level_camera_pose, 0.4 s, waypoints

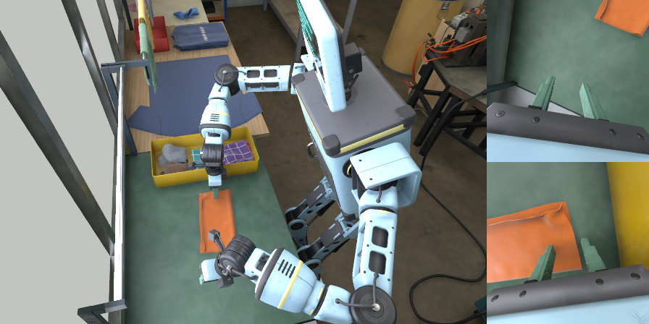R -95 1061 784, 0 100 -6, -11 6 99, 45. L -77 922 370, -36 93 10, 90 32 31, 44. Base. Camera 1086, 1 75 66, 100 -2 0
R476765446500600494489506599045 L481731342464593510590532531044 B500500500

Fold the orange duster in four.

R476768446500600494489506599045
